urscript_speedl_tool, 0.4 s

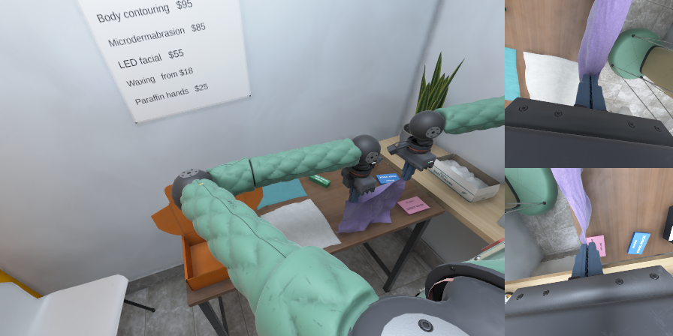R 481 631 638, 0 100 0, -30 0 95, 2. L 279 652 573, 0 100 -1, 30 -1 -95, 1. Base. Camera 856, -7 64 77, 99 12 0

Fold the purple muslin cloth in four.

speedl(in_tool([-0.002, 0.089, 0.058, 0.00, 0.00, 0.00]), a=5) # right
rq_move(243) # right
speedl(in_tool([0.000, -0.084, 0.057, 0.00, 0.00, 0.00]), a=5) # left
rq_move(255) # left
set_base([0.000, 0.000, 0.000])
